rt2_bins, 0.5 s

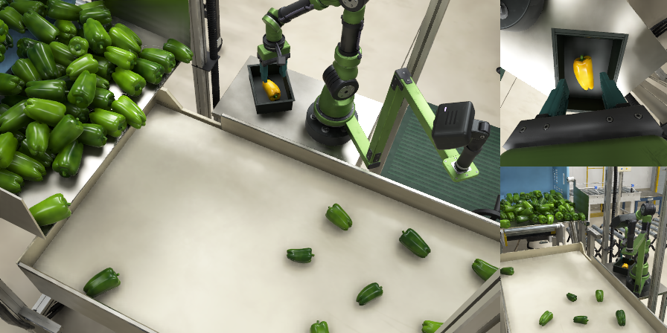R 141 -183 623, -1 10 -100, 100 9 0, 55. Camera 637 961 1974, -19 -51 -84, -95 32 2

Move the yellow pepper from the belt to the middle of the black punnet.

0 128 126 156 128 128 128 0
